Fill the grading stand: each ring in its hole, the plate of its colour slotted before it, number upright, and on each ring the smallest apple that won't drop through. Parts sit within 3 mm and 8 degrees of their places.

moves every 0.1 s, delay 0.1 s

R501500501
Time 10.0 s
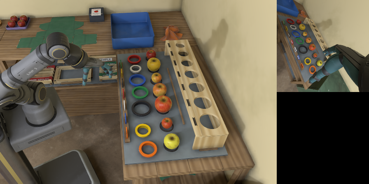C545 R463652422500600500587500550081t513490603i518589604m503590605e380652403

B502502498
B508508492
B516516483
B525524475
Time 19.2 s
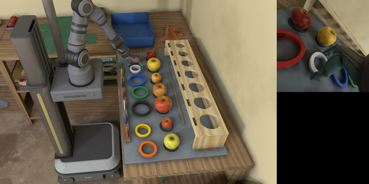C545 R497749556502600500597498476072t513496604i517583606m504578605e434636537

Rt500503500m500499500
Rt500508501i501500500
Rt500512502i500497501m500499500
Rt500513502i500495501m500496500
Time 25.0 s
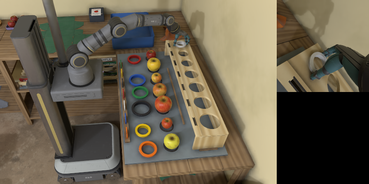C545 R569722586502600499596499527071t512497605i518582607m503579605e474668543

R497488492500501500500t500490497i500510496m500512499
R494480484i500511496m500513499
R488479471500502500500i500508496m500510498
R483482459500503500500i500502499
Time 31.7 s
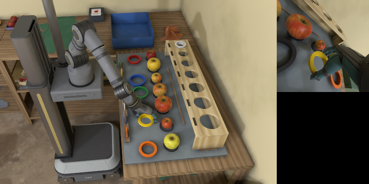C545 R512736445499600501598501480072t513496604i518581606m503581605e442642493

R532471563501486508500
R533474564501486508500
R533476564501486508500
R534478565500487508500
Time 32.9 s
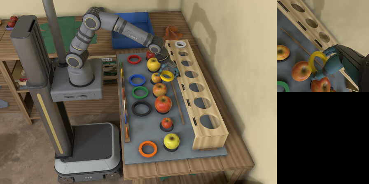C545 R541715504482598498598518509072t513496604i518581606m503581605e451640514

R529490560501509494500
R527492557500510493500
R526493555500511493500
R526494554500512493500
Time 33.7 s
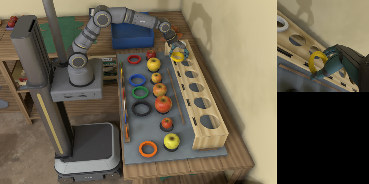C545 R559711539494600501599506487072t513496604i518581606m503581605e459646530

R529506560499509494500
R525512552499506496500
R520518541
R513521526500502498500
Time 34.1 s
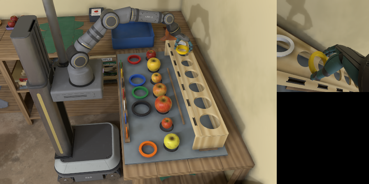C545 R567711556500600500598500478072t513496604i518581606m503581605e466657541

R507521514
R503515505
hold
hold
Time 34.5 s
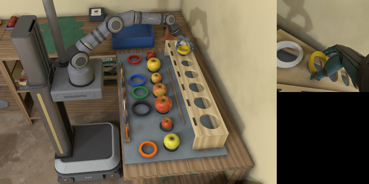C545 R571718565502600499597498475072t513496604i518581606m503581605e470664545

R500501499
hold
Ri499493501m501494500
hold
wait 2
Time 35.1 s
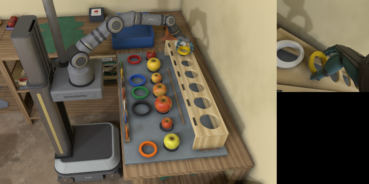C545 R571719565502600500597498476072t513496604i518581606m504581605e470664545

R499499498
hold
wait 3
R500501499
R500502499499500499500
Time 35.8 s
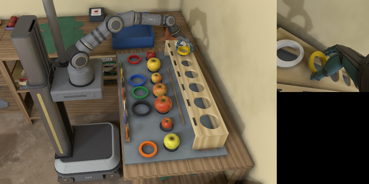C545 R571719564502600500597498476072t513496604i518581606m504581605e469663545

R500504499
R500505499
R500506499499500500500
R500506499
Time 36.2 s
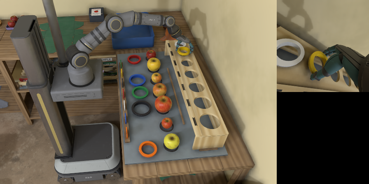C545 R571721564503600499597497476072t513496604i518581606m504581605e469663545

R500505499
hold
hold
hold
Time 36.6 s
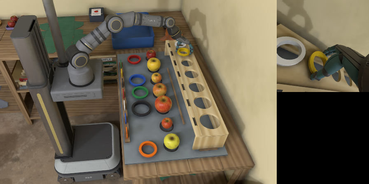C545 R571722564502600498597497476072t513496604i518581606m504581605e470664546

hold
R500500499t500506501i500497500m500497500
R500501499t499500500i500499500m500499500
Rt500499500i500501500m500501500
Rt500499500i500502500m500502500
R500499500t500498500i500502500m500503500
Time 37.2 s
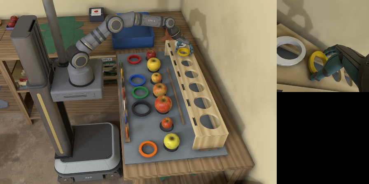C545 R571723564502600498597497476075t513494604i518582605m504581605e470664546

R499496498t500498500i500503500m500503500
R497488491t500492498i500508498m500509499
R493480481t500489496i500511496m500512497
R487480464500501500500t500492496i500508496
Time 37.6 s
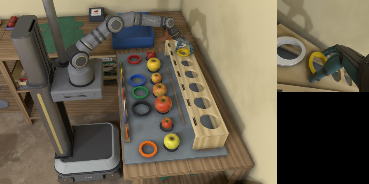C545 R571722564502600498597497476081t513491604i518587605m503586605e469664545

R481485450
R476491437500502500500
R474495430500502500500t502500500
R472498427t502500500
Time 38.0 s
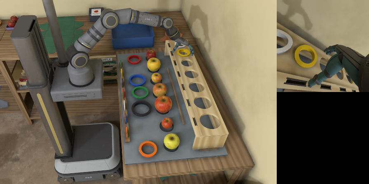C545 R566717551503600498597497475081t513484600i518594601m503595602e464654540

R472500427500502501500
R471502427500503501500t499500500
R472502427
R472503427500503500500
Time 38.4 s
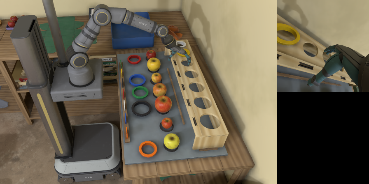C545 R558716529503600498596497473081t514484600i518595601m503596602e457645531

R472504426t499500500
R472505426500503500500
R472505426
R472506427500503501500
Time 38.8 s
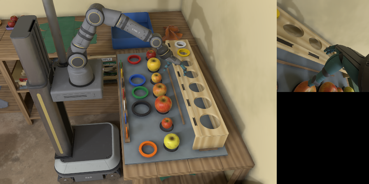C545 R551717510503600498596497471081t513484600i518595601m503596602e451640522

R473506428500503501500
R473507428
R473508429500503500500
R473509429
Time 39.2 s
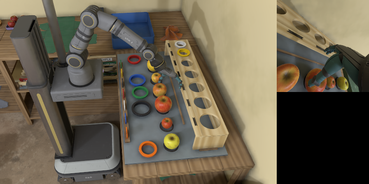C545 R541719485502600498594498467081t513484600i518595601m503596602e448639514

R473509428500503500500
R473510428
R473511427501503500500
R473513427
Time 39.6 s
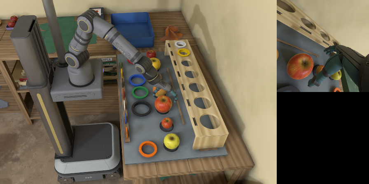C545 R533722463502600499594498465081t513484600i518595601m503596602e446640504

R472514428500503500500
R472516428
R473518429500503500500
R473521430
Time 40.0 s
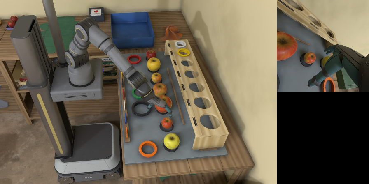C545 R525726441502600499593498462081t513484600i518595601m503596602e445643493

R474525431500502500500
R476531436500502500500
R478536443
R484538458
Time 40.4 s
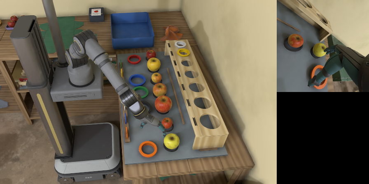C545 R518732422502600500592498461081t513484600i518595601m503596602e444652480

R490535474
R495525488499501500500
hold
R500506499
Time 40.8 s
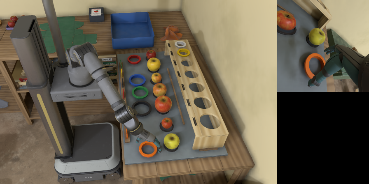C545 R513744409501600500592499460081t513484600i518595601m503596602e444661471

hold
hold
hold
hold
hold
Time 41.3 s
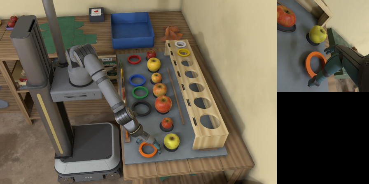C545 R513746409501600499591498459081t513484600i518595601m503596602e444661471

hold
R501499502
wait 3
R500500500
hold
hold
R500506500t500506503i500496503m500495503
R499510500500500499500
